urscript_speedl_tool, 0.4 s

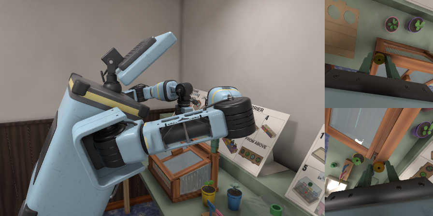R 219 378 892, 0 100 0, 45 0 89, 35. L 111 377 1158, 0 100 0, 40 0 -92, 35. Base. Camera 580, 0 22 97, 100 0 0

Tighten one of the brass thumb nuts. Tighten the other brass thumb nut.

speedl(in_tool([0.000, 0.001, 0.001, 0.00, 0.00, -2.07]), a=5) # right
rq_move(173) # right
speedl(in_tool([0.000, 0.000, 0.000, 0.00, 0.00, -2.09]), a=5) # left
rq_move(173) # left
set_base([0.000, 0.000, 0.000])
